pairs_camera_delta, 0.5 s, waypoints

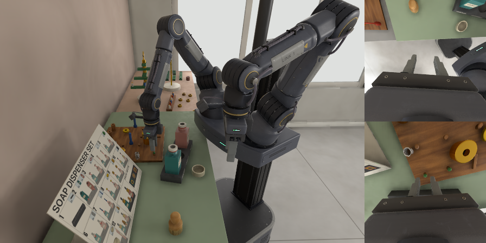R -131 112 1014, 0 86 51, 16 -50 85, 27. L 136 85 631, 0 86 51, 11 -50 86, 46. Base. Camera 672, 0 -86 -50

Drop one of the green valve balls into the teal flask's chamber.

R: position x=+0 y=+26 z=+16 rotation rx=-0.1 ry=+0.0 rz=+0.1 | L: position x=+0 y=+0 z=+0 rotation rx=+0.0 ry=+0.0 rz=+0.0 | base forward=+0 left=+0 turn_left=+0.0
